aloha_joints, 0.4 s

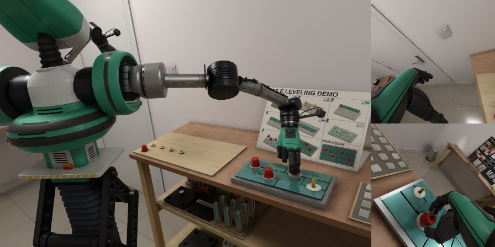R joints 67 84 -107 46 99 -92 150, 148 -729 920, 0 1 -100, -98 18 0, 35, tips 15 22 124, 24 71 126, 6 72 125, -10 40 65, -22 40 59. L joints 85 19 -49 87 46 -107 47, 548 60 1295, 0 0 -100, -100 0 0, 96, tips 15 12 123, 21 -106 124, 4 -106 125, -13 -107 122, -28 -104 102. Torso joints 374. Base. Camera -705 -555 1412, 92 21 -33, 18 -97 -13
[1.488, 0.326, -0.851, 1.523, 0.812, -1.862, 0.814, 1.00, 0.015, 0.012, 0.123, 0.021, -0.106, 0.124, 0.004, -0.106, 0.125, -0.013, -0.107, 0.122, -0.028, -0.104, 0.102, 1.168, 1.462, -1.860, 0.799, 1.733, -1.605, 2.616, 0.36, 0.015, 0.022, 0.124, 0.024, 0.071, 0.126, 0.006, 0.072, 0.125, -0.010, 0.040, 0.065, -0.022, 0.040, 0.059, 0.374, 0.000, 0.000, 0.000]

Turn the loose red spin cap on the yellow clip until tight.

[1.487, 0.328, -0.850, 1.527, 0.812, -1.863, 0.815, 1.00, 0.015, 0.012, 0.123, 0.021, -0.106, 0.124, 0.004, -0.106, 0.125, -0.013, -0.107, 0.122, -0.028, -0.104, 0.102, 1.191, 1.661, -1.819, 1.218, 1.381, -1.452, 2.438, 0.36, 0.014, 0.021, 0.124, 0.024, 0.071, 0.126, 0.006, 0.071, 0.125, -0.010, 0.040, 0.065, -0.021, 0.039, 0.060, 0.374, 0.000, 0.000, 0.000]
